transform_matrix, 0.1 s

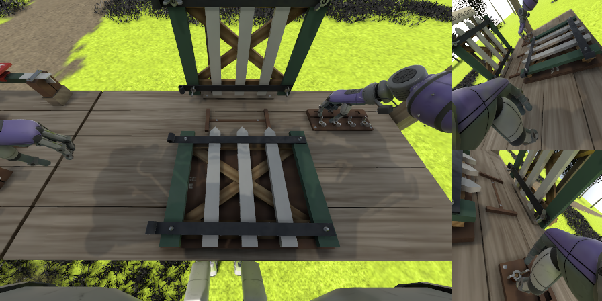R 554 -400 876, 0 0 -100, 70 71 0, 17, tips 15 25 125, 15 69 125, 6 44 74, -10 40 66. L 312 429 991, 0 0 -100, -50 87 0, 36, tips 15 -21 124, 24 -72 126, 6 -72 125, -10 -40 66. Base. Head 0 60. Camera 139 0 1330, 50 0 -87, 0 -100 0
right matrix: -0.712 0.702 0.004 0.554 0.702 0.712 -0.002 -0.400 -0.004 0.001 -1.000 0.876; gripper: 0.017; thumb: 0.015 0.025 0.125; index: 0.015 0.069 0.125; middle: 0.006 0.044 0.074; ring: -0.010 0.040 0.066
left matrix: -0.866 -0.500 0.001 0.312 -0.500 0.866 0.000 0.429 -0.001 0.000 -1.000 0.991; gripper: 0.036; thumb: 0.015 -0.021 0.124; index: 0.024 -0.072 0.126; middle: 0.006 -0.072 0.125; ring: -0.010 -0.040 0.066
base: 0.000 0.000 0.000
head: 0.002 1.052

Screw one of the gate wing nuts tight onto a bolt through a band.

right matrix: -0.717 0.697 0.004 0.552 0.697 0.717 -0.002 -0.399 -0.004 0.001 -1.000 0.858; thumb: 0.014 0.025 0.125; middle: 0.006 0.044 0.073
left matrix: -0.866 -0.500 0.001 0.312 -0.500 0.866 0.001 0.429 -0.001 0.000 -1.000 0.991; ring: -0.010 -0.041 0.066
head: 0.002 1.049
